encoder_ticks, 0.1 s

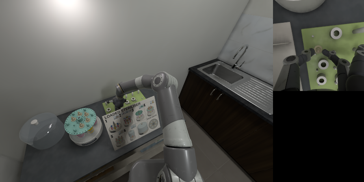R joints 2 66 42 82 -47 51 13, 616 328 62, -8 25 -97, 96 29 0, 24, tips 0 -25 176, 30 123 159, 0 23 178, -30 123 159. Torso joints 854. Base. Camera 22 155 906, 71 -1 -70, -2 -100 0
2075,2794,2523,2986,1517,2628,2195,24,0,-25,176,30,123,159,0,23,178,-30,123,159,854,0,0,2048

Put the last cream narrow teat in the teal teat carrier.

2073,2805,2520,2985,1507,2613,2207,25,0,-25,176,30,125,157,0,23,178,-30,125,157,854,0,0,2048
